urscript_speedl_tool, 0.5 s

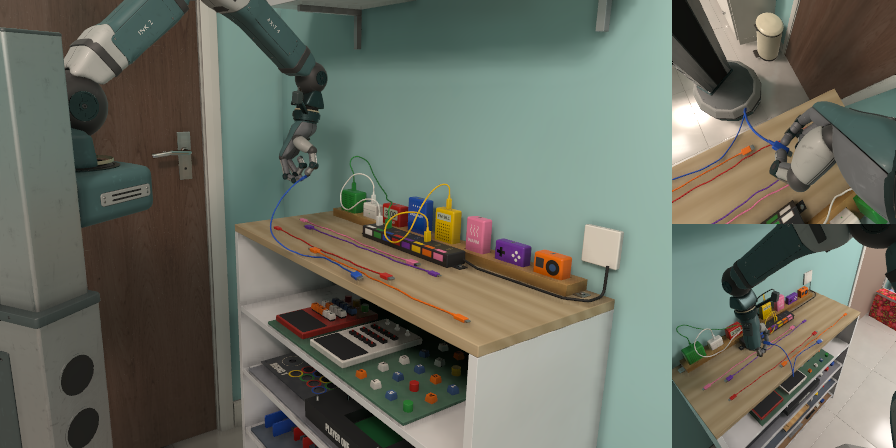R -68 221 1320, 40 81 -43, -74 56 37, 2, tips 18 34 106, 19 57 108, 7 45 64. Base. Camera 376, 0 24 97, 100 -1 0

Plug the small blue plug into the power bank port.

speedl(in_tool([0.035, -0.106, 0.061, 0.00, 0.20, 0.67]), a=5)
rq_move(254)
set_thumb([0.000, 0.000, 0.000])
set_index([0.000, 0.000, 0.000])
set_middle([0.000, -0.001, 0.002])
set_base([0.000, 0.000, 0.000])
